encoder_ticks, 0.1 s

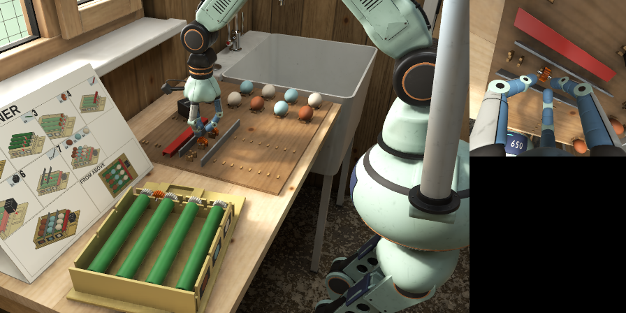R joints -4 32 103 -1 38 96, 487 39 69, 0 0 -100, -2 -100 0, 20, tips 0 -28 147, 11 7 146, -11 7 147. Torso joints 291. Base. Camera -12 955 650, 34 -77 -55, -91 -41 0
1997,2409,3218,2039,2484,3141,20,0,-28,147,11,7,146,-11,7,147,291,0,0,2048

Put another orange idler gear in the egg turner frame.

1997,2413,3218,2038,2479,3142,20,0,-28,147,11,6,146,-11,7,147,291,0,0,2048
